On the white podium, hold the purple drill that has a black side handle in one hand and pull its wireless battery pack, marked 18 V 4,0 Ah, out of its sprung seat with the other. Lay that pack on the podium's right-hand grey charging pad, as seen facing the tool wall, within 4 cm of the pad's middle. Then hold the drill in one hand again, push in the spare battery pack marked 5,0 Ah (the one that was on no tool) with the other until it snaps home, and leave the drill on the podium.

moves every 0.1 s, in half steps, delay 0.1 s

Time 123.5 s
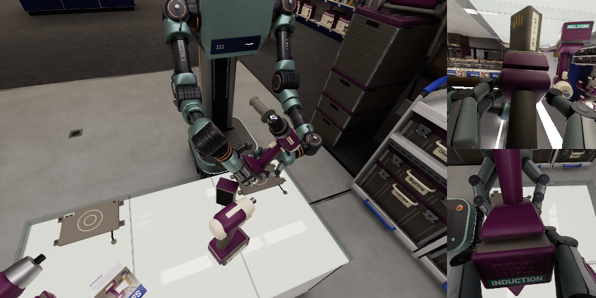C545 R526649370552583518535498407067t500449649i512533653m488533654e471615435 L537649378409512462539502408058t500541645i512466645m488466647e575617476

R489474500t500568483 L505502507
R474450493t500569481 L514514509
R468442489t500568483 L520522512
R475450491t500569481 Li500519496m500523494
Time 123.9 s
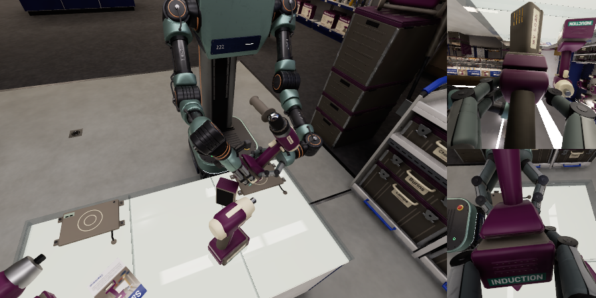C545 R523645369552584517535498406067t500449649i512532653m488533654e470615434 L537650378408511462538501408058t500540645i512465647m488465647e576616475

Rt500568483
Rt500570481
R495490504t500569483 L497486499
Rt500570481 L498484501
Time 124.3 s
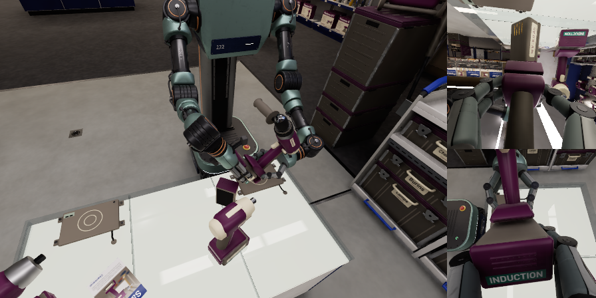C545 R522642368554582518535498406067t500448649i512531653m488532653e469613432 L540653380409512461539501408058t500540645i512465647m488465647e578617475

Rt500569483 L498486501
Rt500570481
R489490504t500569483 L500492500502500495500
R467482504t500571481
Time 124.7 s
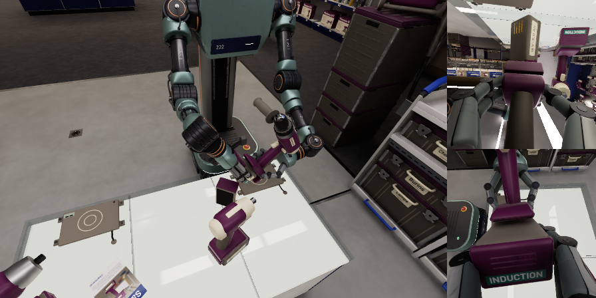C545 R521641368554582519535499406067t500448649i512531653m488532653e468613432 L539652380409511461539501408058t500540645i512465647m488465647e577617476

R454478499498498501500t500569483
R457482489495492504500t500571481 L499490503
R464488480492482507500t500570483
R469490471487472511500t500571481
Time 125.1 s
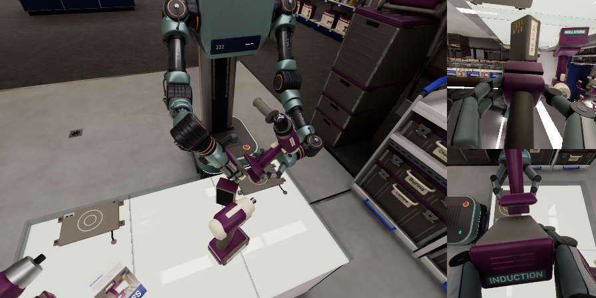C545 R513639367552583519539497408067t500448649i512531653m488532653e464612431 L539652379409512461539501408058t500540645i512465647m488465647e577617475

R466490468486468514500t500570483
R463490467485466517500t500571481
R459494471488466518500t500570483
R454498477488466518500t500571481
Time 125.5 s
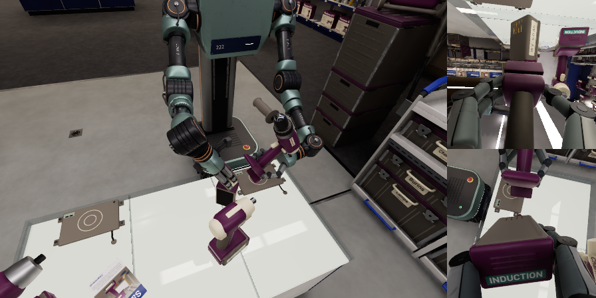C545 R506639359539590522559494420067t500448649i512531653m488532653e466603424 L539652379409512461539501408058t500540645i512465647m488465647e577617476

R452502482490466519500t500570483
R447504486491464521500t500571481
R447502491494466522500t500570483
R447504495496466523500t500571481
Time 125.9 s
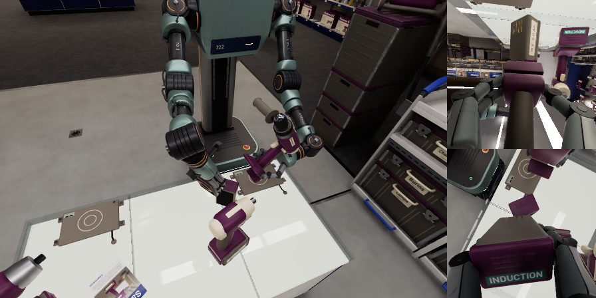C545 R495641355521595523578498437067t500448649i512531653m488532653e467595420 L539652379409512461539501408058t500540645i512465647m488465647e577617476

R448504499496466523500t500570483
R449504501498466522500t500571481
R446506504501466523500t500570483
R446506504501466523500t500571481
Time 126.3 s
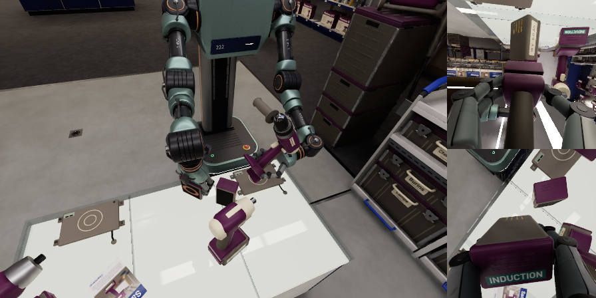C545 R484644354500597525590511458067t500448649i512531653m488532653e468592418 L539652379409512461539501408058t500540645i512465647m488465647e577617476

R446506506503468523500t500570483
R445508507503468525500t500571481
R444508505503466525500t500570483
R444508505505466524500t500571481
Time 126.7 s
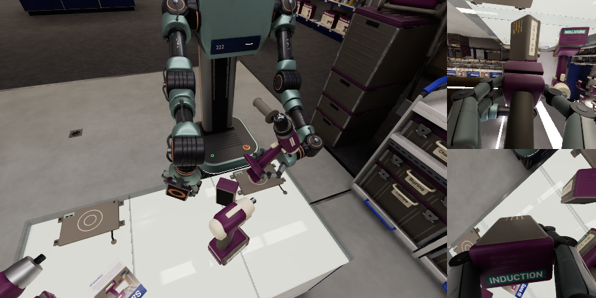C545 R472647354478595524594527480067t500448649i512531653m488532653e469592418 L539652379409512461539501408058t500540645i512465647m488465647e577617476

R445508502505468524500t500570483
R445508502506468526500t500571481
R446510504506468526500t500569483
R445510502508468525500t500571481
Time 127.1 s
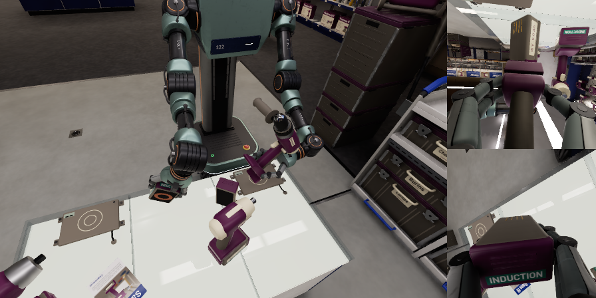C545 R460650353458588520590542503067t500448649i512531653m488532653e469594420 L539652379409512461539501408058t500540645i512465647m488465647e577617476

R445510502508470525500t500569483
R447508502508470525500t500571481
R447510502508470525500t500569483
R448508499508470525500t500571481
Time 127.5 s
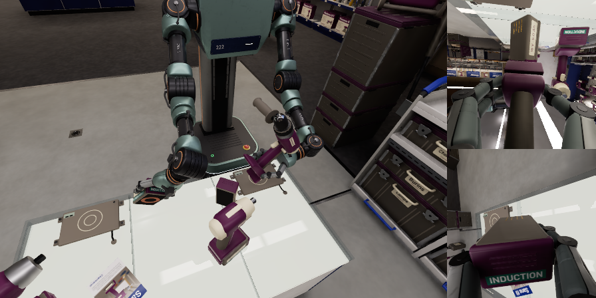C545 R448654352440578514579556525067t500448649i512531653m488532653e468599422 L539652379409512461539501408058t500540645i512465647m488465647e577617476

R446508500508470527500t500569483
R447508502510470526500t500571481
R448508499510470526500t500569483
R450508498510470524500t500571481
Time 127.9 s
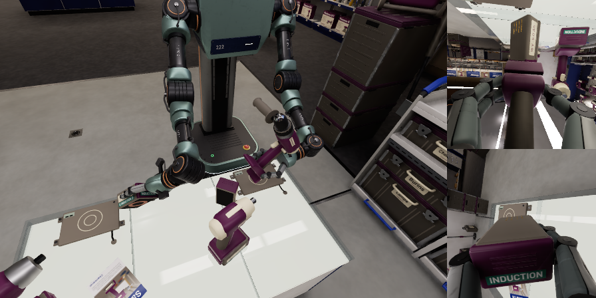C545 R435657351423564503558567547067t500448649i512531653m488532653e465607427 L539652379409512461539501408058t500540645i512465647m488465647e577617476

R450510498510470526500t500569483
R448508499510470526500t500571481
R451506500510470526500t500569483
R451506500510470526500t500571481
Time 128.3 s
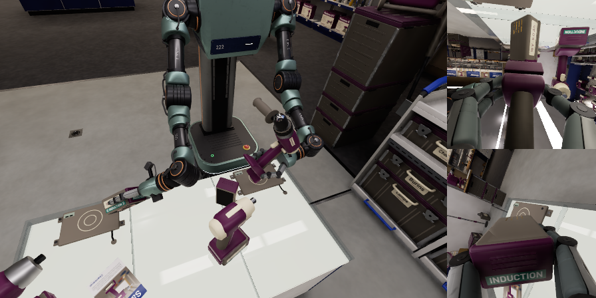C545 R426660349415551492537571560067t500448649i512531653m488532653e463612431 L539652379409512461539501408058t500540645i512465647m488465647e577617476

R451506500510470526500t500569483
R452506499510470524500t500571481
R453506501510470526500t500569483
R455504501510472526500t500571481
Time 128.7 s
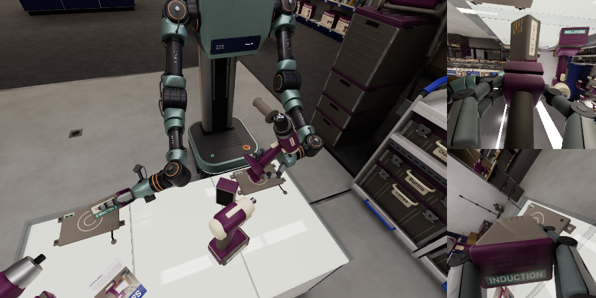C545 R415662348410537476510570571067t500448649i512531653m488532653e457619438 L539652379409512461539501408058t500540645i512465647m488465647e577617476

R455502501510472526500t500569483
R455500501510470526500t500571481
R456500502512470525500t500569483
R460500503511472523500t500571481
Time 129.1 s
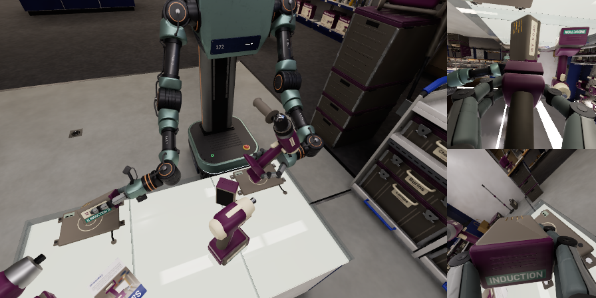C545 R406664347411523460482563576067t500448649i512531653m488532653e450624445 L539652379409512461539501408058t500540645i512465647m488465647e577617476

R458500504512470525500t500569483
R463500504511470523500t500571481
R470498505510476520500t500569483
R486492503t500571481
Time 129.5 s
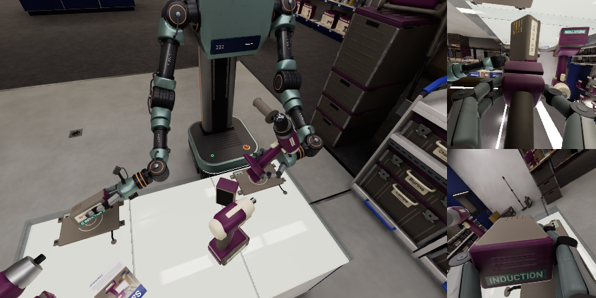C545 R398666346418513444457551575067t500448649i512531653m488532653e441628453 L539652379409512461539501408058t500540645i512465647m488465647e577617476

Rt500569483
Rt500571481
Rt500569483
R495494504501496504500t500571481
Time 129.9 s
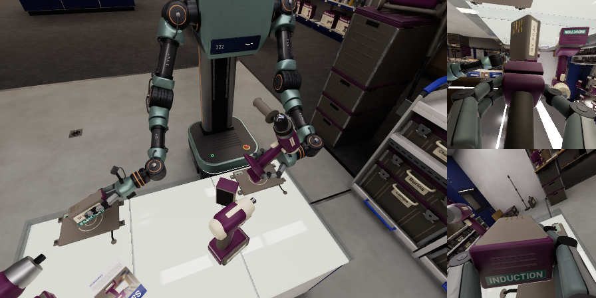C545 R397665346420511442453548574067t500448649i512531653m488532653e439628454 L539652379409512461539501408058t500540645i512465647m488465647e577617476

R487494505504490509500t500569483
R478494504508482514500t500571481
R475492503508478516500t500569483
R476494505511476517500t500571481
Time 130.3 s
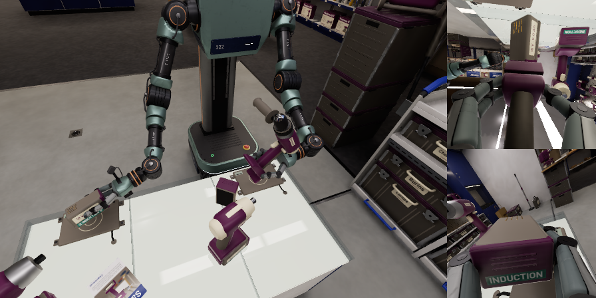C545 R393666346425508434442540571067t500448649i512531653m488532653e434628458 L539652379409512461539501408058t500540645i512465647m488465647e577617475

R474494506513474521500t500569483
R476492505513474523500t500571481
R476490505513474521500t500569483
R481488505514474520500t500571481
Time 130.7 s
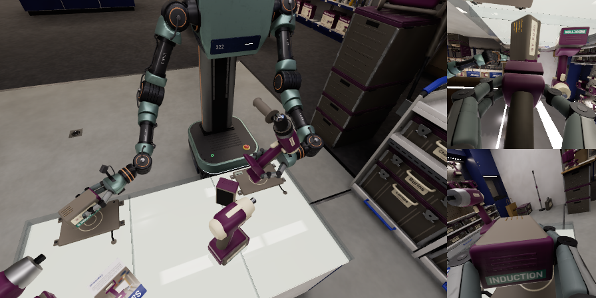C545 R389666346436505423427526563067t500448649i512531653m488532653e427628463 L539652379409512461539501408058t500540645i512465647m488465647e577617475

R481488505514472520500t500570483
R485492506514474518500t500571481
R488496507513478516500t500570483
R491510506510484513500t500571481
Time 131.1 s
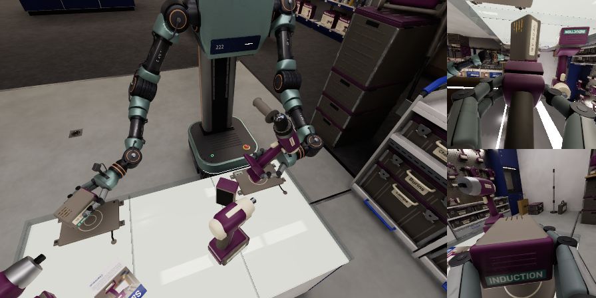C545 R386665346451506413414509550067t500447648i512531653m488532653e418625468 L539652379409512461539501408058t500540645i512465647m488465647e577617475

R495528504506490509500t500570483
R501538504t500571481
R501534504t500570483
R501524502t500571481
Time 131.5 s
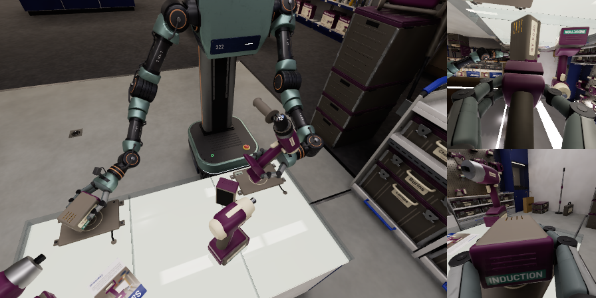C545 R385673347456507410410503544067t500447648i512531653m488532653e419625467 L539652379409512461539501408058t500540645i512465647m488465647e577617475

R501520502500500500500t500570483
R501518504t500571481
R501512504t500570483
R501508504t500571481
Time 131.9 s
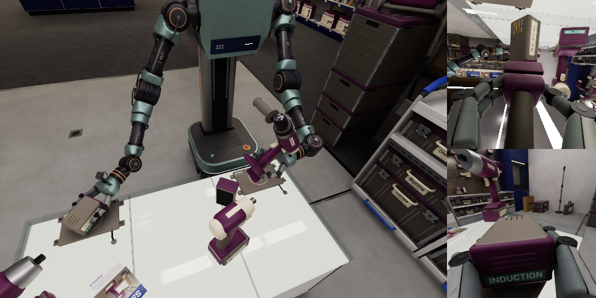C545 R385678347456507410410502544067t500447648i512531653m488531653e423626462 L539652379409512461539501408058t500540645i512465647m488465647e577617475

R501504502t500570483
R501508504t500571481
R501512502t500570483 L501494502
R499510503t500571481
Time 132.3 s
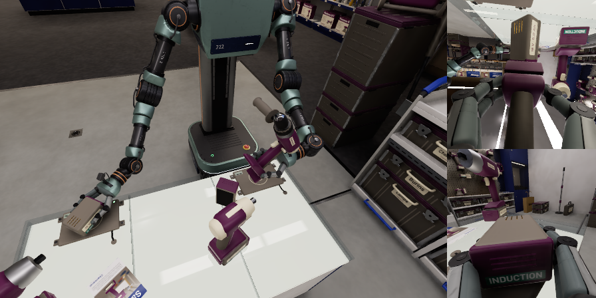C545 R385679347456505410410503544067t500447648i512531653m488531653e426626459 L539652380409512461539501408058t500540645i512465647m488465647e577617475

R499502503t500570483
R499500503t500571481
R499500503t500568483
hold
